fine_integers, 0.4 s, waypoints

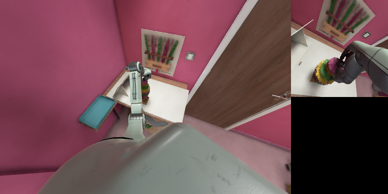R 498 -518 363, 0 0 -100, 9 -100 0, 19, tips 22 29 129, 23 83 131, 8 52 90, -13 49 80. Base. Head -49 55. Camera 77 -54 997, 38 -43 -82, -75 -66 0
49784,-51838,36307,-31378,-1457,62,1920,2248,2938,12873,2296,8335,13072,806,5202,8966,-1332,4856,7969,0,0,0,-8546,9613

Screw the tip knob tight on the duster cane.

49943,-52026,36235,-29199,-11548,7,1883,2238,2904,12872,2273,8362,13065,808,5207,8943,-1331,4856,7982,-7,0,3,-8554,9613
